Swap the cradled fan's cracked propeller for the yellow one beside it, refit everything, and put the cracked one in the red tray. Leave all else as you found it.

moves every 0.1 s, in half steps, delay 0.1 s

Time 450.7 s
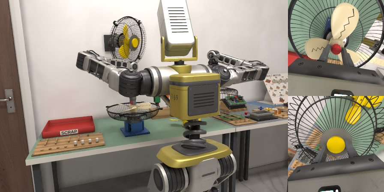C509 R611548577500600500405500532054e654518526 L481560546500600500538500407037e430497496

L500500500500588500500
L500500500500608500500
L500500500500612500500e496512501
L500500500500612500500
L500500500500612500500
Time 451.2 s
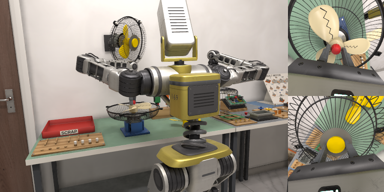C509 R611548577500600500405500532054e654518526 L481560546500600500450500414037e429501496

L500502500499612498500e496514501
L500500500499612498500
L500500500500612500500
L500500500500612500500e500510503
L500500500500612500500
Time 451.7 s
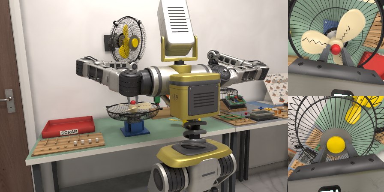C509 R611548577500600500405500532054e654518525 L480560546500600500401500488037e428504497

L502500499500612500500
L500500497500612500500
L499500498500612500500e497508500
L500500500500612500500
L500500500500614500500
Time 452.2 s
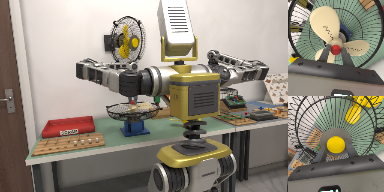C509 R611548577500600500405500532054e654518526 L481560546500600500439500579037e428507497

L500500500500614500500e498510501
L500500500500612500500
L500500500500612500500
L500500500500612500500e501504502
L500500500500612500500
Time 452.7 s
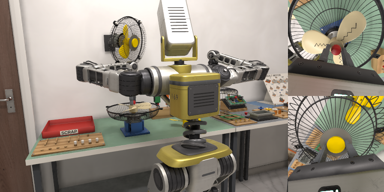C509 R611548577500600500405500532054e654518525 L481560546500600500536500593037e428510498

L500500500500612500500
L500500500500612500500
L500500500500612500500e501502502
L500500500500612500500
L500500500500612500500
